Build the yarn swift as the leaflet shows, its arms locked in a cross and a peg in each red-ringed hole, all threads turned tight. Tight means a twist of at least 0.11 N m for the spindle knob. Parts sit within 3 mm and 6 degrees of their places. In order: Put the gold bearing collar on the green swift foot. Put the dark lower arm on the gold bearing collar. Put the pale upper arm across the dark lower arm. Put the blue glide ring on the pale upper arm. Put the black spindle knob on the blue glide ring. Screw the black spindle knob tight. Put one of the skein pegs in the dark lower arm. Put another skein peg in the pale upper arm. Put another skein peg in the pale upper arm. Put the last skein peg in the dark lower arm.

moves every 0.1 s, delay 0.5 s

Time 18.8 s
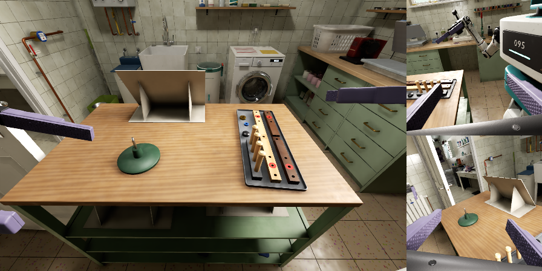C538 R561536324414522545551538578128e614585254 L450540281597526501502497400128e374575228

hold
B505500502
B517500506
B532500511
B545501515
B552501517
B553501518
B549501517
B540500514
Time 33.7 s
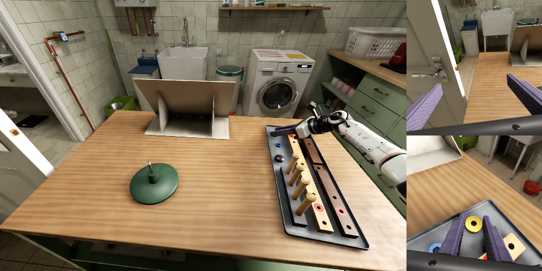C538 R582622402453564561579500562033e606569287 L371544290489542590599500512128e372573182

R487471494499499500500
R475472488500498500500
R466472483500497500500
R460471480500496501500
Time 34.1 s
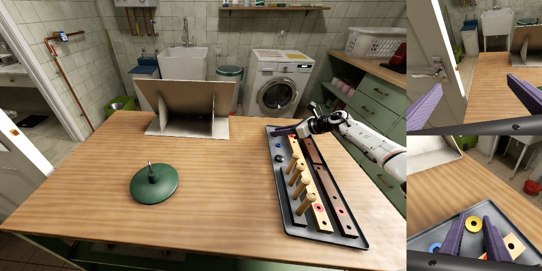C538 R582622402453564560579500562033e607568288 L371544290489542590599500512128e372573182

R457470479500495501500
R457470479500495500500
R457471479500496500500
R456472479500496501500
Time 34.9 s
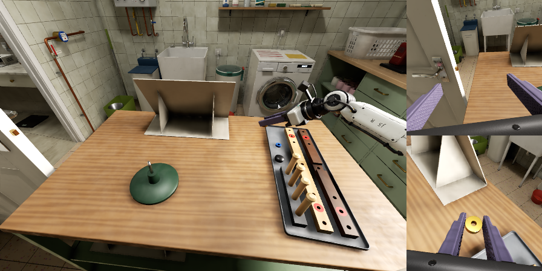C538 R557597391449565557574499567033e616558281 L371544290489542590599500512128e372573182

R449497476500496501500
R449499476500496500500
R450500476499495500500
R450500476499495501500e478509518
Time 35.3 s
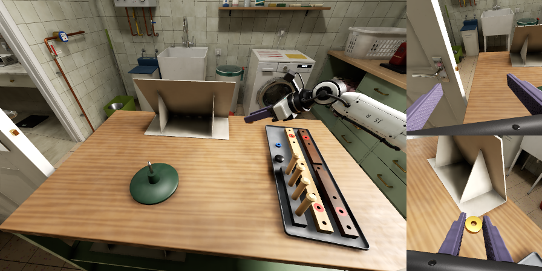C538 R537587382446564554570499572033e615556283 L371544290489542590599500512128e372573182

R450499476500496501500e476509518
R450500475501496500500e472510518
R450500475500496500500
R450499476500496501500
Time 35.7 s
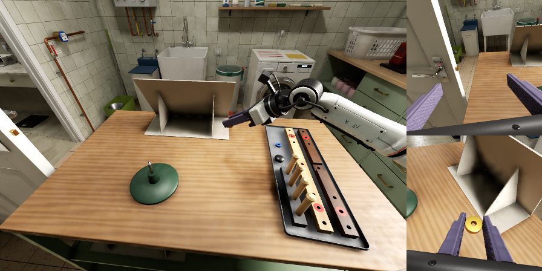C538 R515585371443564551566499575033e609560289 L371544290489542590599500512128e372573182

R449500476500496500500
R449500476500496500500
R450499476500496500500
R451499476500496501500
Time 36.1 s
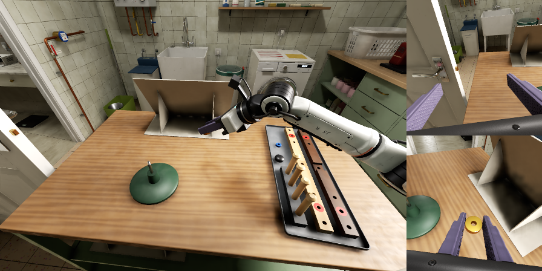C538 R496585362439564547561500579033e598565297 L371544290489542590599500512128e372573182

R451500476500496501500
R454502478500496500500
R469510485
R486518492
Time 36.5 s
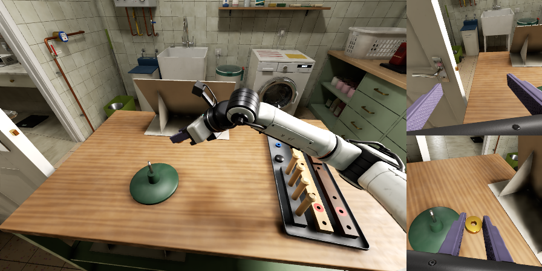C538 R470586350437565543556500583033e581569305 L371544290489542590599500512128e372573182

R496514497500499501500
hold
hold
hold
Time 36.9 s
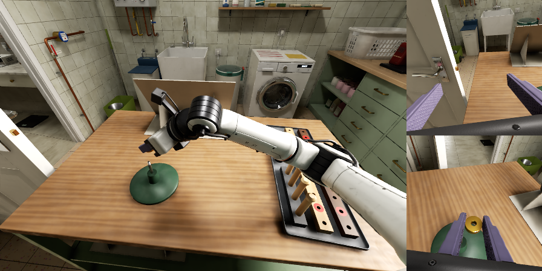C538 R449586340434565539551500586033e562571309 L371544290489542590599500512128e372573182

R509504494
R517508489
R513512492
R505514497
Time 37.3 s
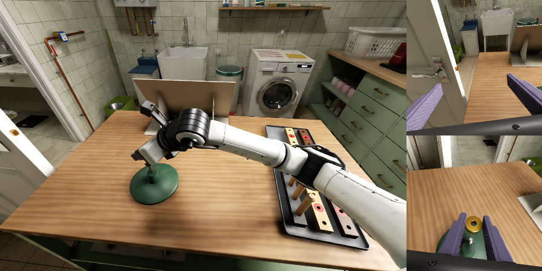C538 R445591338433564538550500587033e560574308 L371544290489542590599500512128e372573182

R501509500e503501499
R500503499e501498501
hold
R500500500
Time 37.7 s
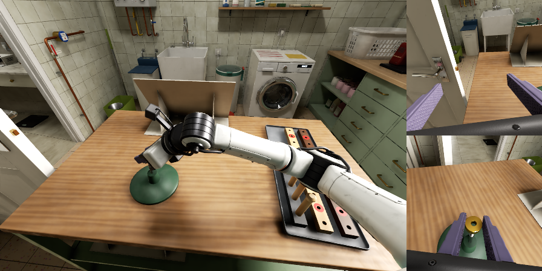C538 R448593335433564538550500587033e564576307 L371544290489542590599500512128e372573182

hold
hold
R501502500
R501503500
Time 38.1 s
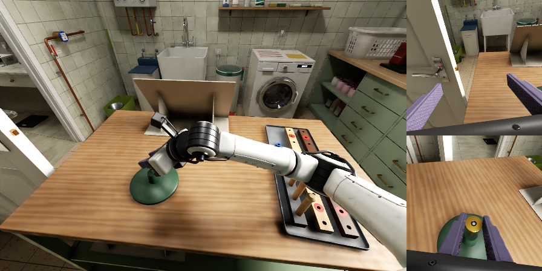C538 R450596334434564538550500587033e566577306 L371544290489542590599500512128e372573182

R500504500
hold
hold
hold
R500502501
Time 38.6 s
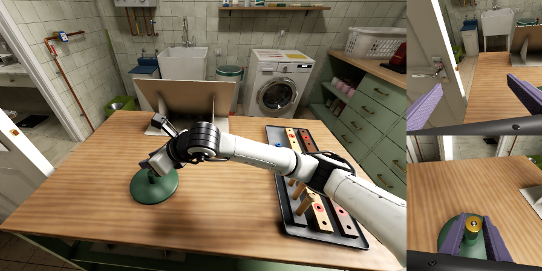C538 R450597334434564538550500587033e566577305 L371544290489542590599500512128e372573182

hold
R499501502
hold
R499501501
R500500500
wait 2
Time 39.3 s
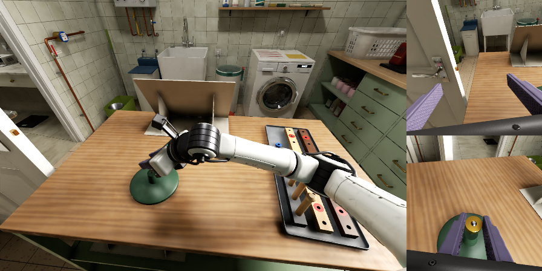C538 R450597335433564538550500587033e566577305 L371544290489542590599500512128e372573182

R500501499
hold
R501500499
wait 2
R500499500
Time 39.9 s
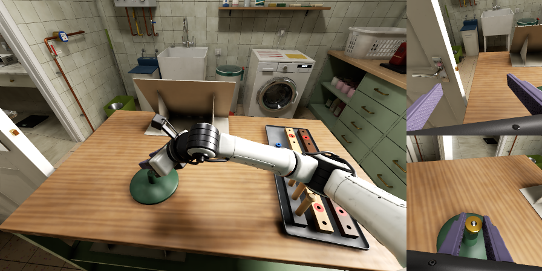C538 R450598335434564538550500587033e566577305 L371544290489542590599500512128e372573182

hold
hold
hold
hold
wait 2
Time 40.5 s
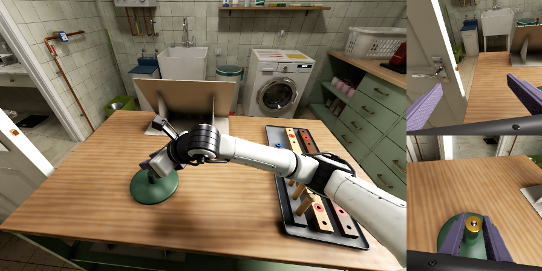C538 R450598334433564538550500587033e566577305 L371544290489542590599500512128e372573182

R500507500
R500515500
R500519500
R500518499
R500514499
R500510500
R500505500500500500500
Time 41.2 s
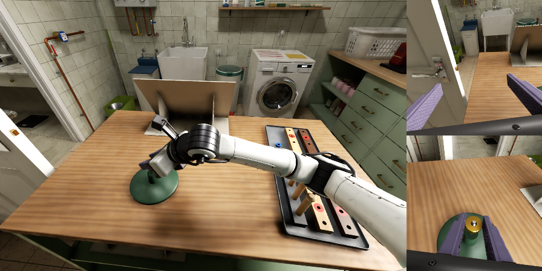C538 R450599335434564538550500587033e566578305 L371544290489542590599500512128e372573182

hold
hold
hold
R500501500500500500511
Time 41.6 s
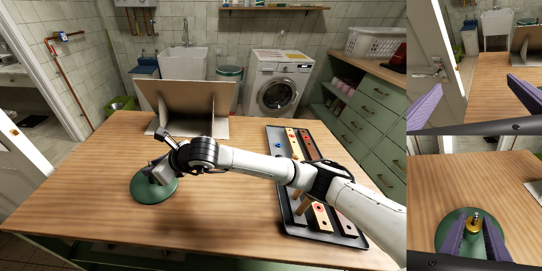C538 R450606334434564538550500587033e567581302 L371544290489542590599500512128e372573182

hold
hold
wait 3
R501498499
R505488497
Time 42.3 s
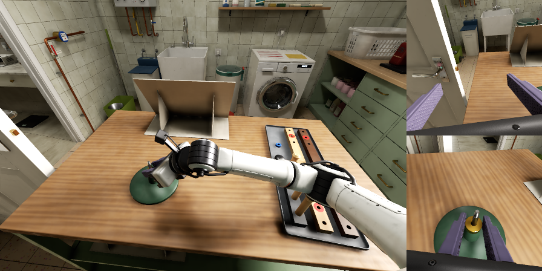C538 R450608335433564538550500587033e567582302 L371544290489542590599500512128e372573182

R509478496
R509471495
R508468495
R509461499
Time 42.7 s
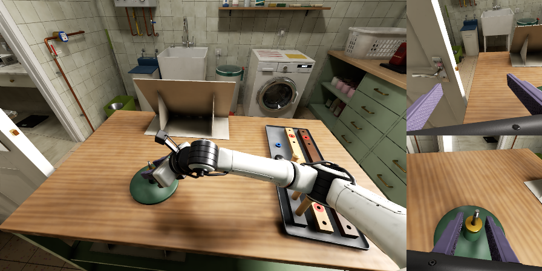C538 R450608334434564538550500587044e567582302 L371544290489542590599500512128e372573182

R513457503500501499500
R528469508499503499500e518480505
R544487512499505499500e537486495
R553497515499506500500
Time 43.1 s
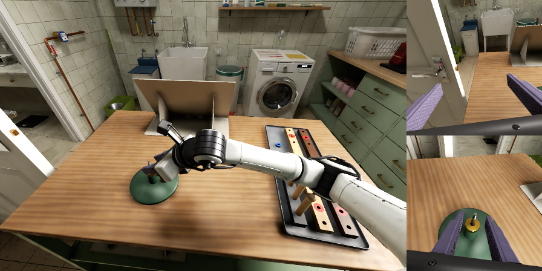C538 R453598332433564538550500587044e569579304 L371544290489542590599500512128e372573182

R553500516499506500500
R552500516500505499500
R553501515500505499500
R554501514499506499500
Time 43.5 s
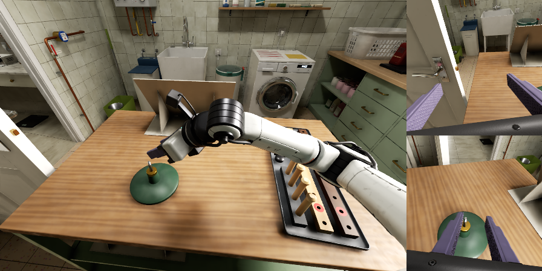C538 R463583335435565540553500585044e573571307 L372544290489542590599500512128e372573182

R554501513499506499500
R554501511499505499500
R554500508499505499500
R555500506500506499500
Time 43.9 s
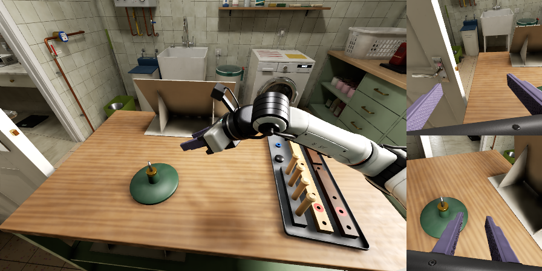C538 R487583341439565545560500580044e594567299 L371544290489542590599500512128e372574182

R555501503500507499500
R556501501498511499500
R557500499498514499500e516451456
R557501496498515499500e509454456
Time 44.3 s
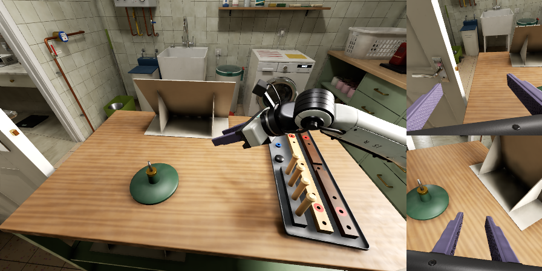C538 R508583346443566549566501576044e613558285 L371544290489542590599500512128e372574182

R557500494498516499500e503457457
R556501491497516498500
R556502489497516499500
R556501487498515499500
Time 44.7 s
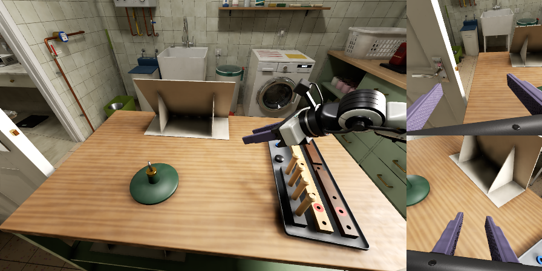C538 R532583348450567555574501567044e626539266 L371544290489542590599500512128e372574182

R556500486498515498500
R555500486498515499500
R554502486497515499500
R551505487497516498500
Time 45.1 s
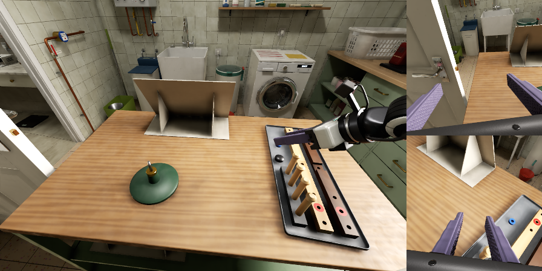C538 R560583344467570563589501545044e628519247 L371544290489542590599500512128e372573182

R544511489497518499500
R532525492497518499500
R520537495497518499500
R510540499498516500500
